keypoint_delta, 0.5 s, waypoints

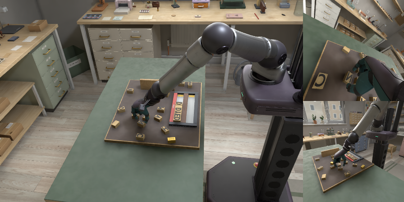R -109 839 929, 0 100 0, -83 0 56, 27, tips 15 18 124, 15 76 125, 7 43 74, -10 40 66, -21 39 59. Base. Camera 901, -4 62 79, 100 7 0

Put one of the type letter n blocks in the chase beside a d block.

R502518500498500499498499500t500500500i500499500m500500500r500500499l500500500 B500500500
